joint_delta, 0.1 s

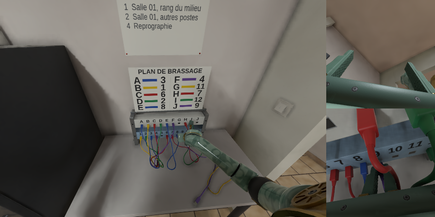R joints 15 35 -17 100 27 -76 67, 540 -383 915, 67 -25 -70, -36 -93 -2, 13. L joints -19 14 25 133 -143 -80 -82, 217 349 1302, 0 -14 99, -90 -44 -6, 110. Torso joints 408. Base. Head -25 32. Camera 122 -37 1467, 77 -36 -53, -42 -91 0

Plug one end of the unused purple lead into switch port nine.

R522498495473508508485487 L504501497497498502498500 B500500500
